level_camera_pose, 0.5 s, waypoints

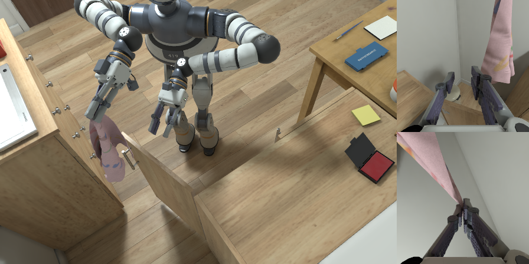R -334 640 474, -39 24 -89, 79 -41 -46, 1. L -206 850 548, -37 30 -88, -92 2 39, 36. Camera 1866, -8 84 53, 100 10 0
R417660368461524411579459454001 L449712387463530412408502539036

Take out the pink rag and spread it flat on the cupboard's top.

R417660368461524411579459455001 L433725406467522408406501534036
